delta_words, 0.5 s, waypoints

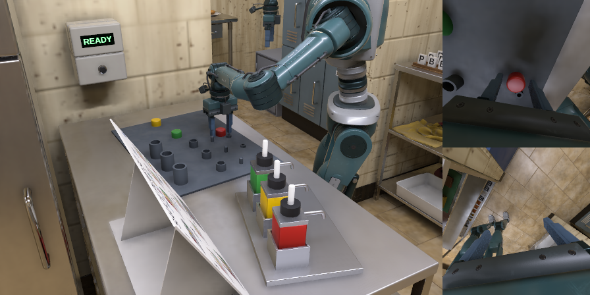R 208 387 1826, 0 100 0, 25 0 97, 110. L -15 573 1269, 0 100 0, 86 0 50, 55. Base. Camera 1475, -1 45 89, 100 2 0

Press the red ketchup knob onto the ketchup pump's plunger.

R right 0 L right 0 tipaway 0 close 30 B500500500
